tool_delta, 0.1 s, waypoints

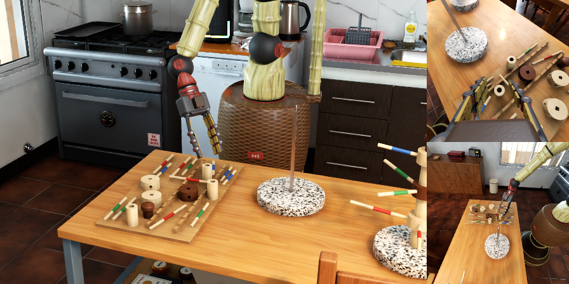R -16 676 1584, 31 82 -48, -83 0 -55, 54. Base. Camera 795, 0 38 92, 100 0 0

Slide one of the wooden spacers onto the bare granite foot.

R491500512500500501500 B500499500
